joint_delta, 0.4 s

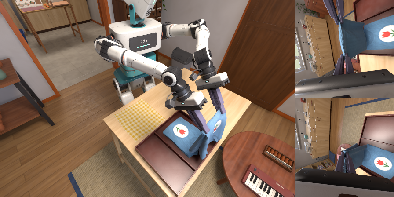R joints 111 9 -122 45 -61 43 106, 778 -74 1021, 63 27 -72, -71 -16 -68, 7. L joints 110 6 -112 56 -99 59 -24, 747 64 1021, 69 3 -72, -71 -16 -69, 7. Torso joints 293. Base. Camera 913 -423 1504, -60 36 -72, 51 86 1

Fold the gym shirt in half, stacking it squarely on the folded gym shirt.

R478492491492489472508498 L480497489496480478516498 B500500500
